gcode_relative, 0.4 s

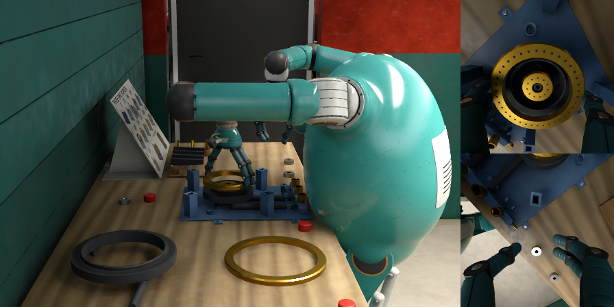R 308 -104 153, 1 0 -100, 100 -7 1, 49, tips 0 -34 145, 12 32 146, -12 33 146. L 352 115 82, -3 -1 -100, 98 -18 -2, 126, tips 0 79 144, 12 -78 145, -12 -78 145. Base. Camera -436 1548 628, 46 -84 -28, -88 -48 0

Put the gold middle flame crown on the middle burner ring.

T1 G91 G1 X0.0 Y0.0 Z0.0 A0.0 B0.0 C0.0 S50.1
T2 G91 G1 X0.4 Y-0.2 Z-5.3 A0.7 B-0.9 C-0.2 S124.8
